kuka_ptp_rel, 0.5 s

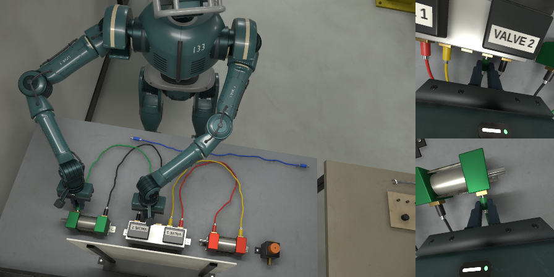R joints 73 51 -92 83 -113 60 44, 561 -326 53, 31 -4 -95, -9 -100 1, 13. L joints 74 -11 -90 38 -112 71 48, 585 -67 59, 22 -1 -98, -8 -100 0, 13. Torso joints 478. Base. Camera 864 28 1343, -43 8 -90, -4 99 10

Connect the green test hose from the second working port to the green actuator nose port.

R: PTP_REL {A1 -0.16, A2 -0.61, A3 0.23, A4 -1.25, A5 0.32, A6 -0.13, A7 -0.75}
R: GRIP(0.3)
L: PTP_REL {A1 0.02, A2 -1.55, A3 0.31, A4 -3.43, A5 0.46, A6 -0.53, A7 -1.94}
L: GRIP(0.0)
SET_base({forward 0.0, left 0.0, turn_left 0.01})
